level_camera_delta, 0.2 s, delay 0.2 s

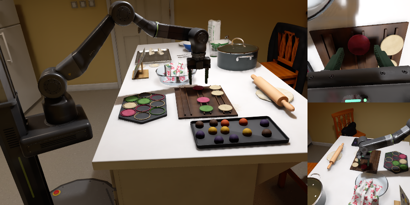R 194 447 1178, 0 100 0, 100 0 -3, 68. Base. Camera 503, -3 42 91, 100 7 0

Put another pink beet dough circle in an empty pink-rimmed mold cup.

R500520501500500500500 B500500500
